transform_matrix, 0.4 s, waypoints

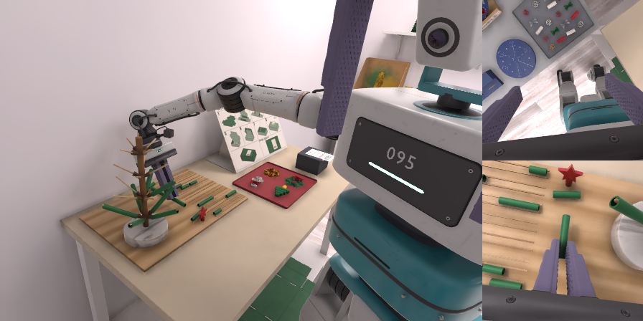R 380 -556 53, -25 37 -89, 85 53 -2, 11. L 352 121 502, 0 0 -100, 0 -100 0, 128. Base. Camera 544 249 581, -41 -80 -43, -91 42 8
right matrix: -0.463 0.851 -0.249 0.380 0.765 0.525 0.372 -0.556 0.448 -0.018 -0.894 0.053; gripper: 0.011
left matrix: 1.000 0.000 0.000 0.352 0.000 -1.000 0.001 0.121 0.000 -0.001 -1.000 0.502; gripper: 0.128
base: 0.000 0.000 0.000

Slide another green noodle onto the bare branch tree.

right matrix: -0.690 0.690 -0.220 0.458 0.711 0.703 -0.024 -0.577 0.138 -0.173 -0.975 0.101; gripper: 0.000
left matrix: 1.000 0.000 0.000 0.352 0.000 -1.000 0.000 0.121 0.000 0.000 -1.000 0.502
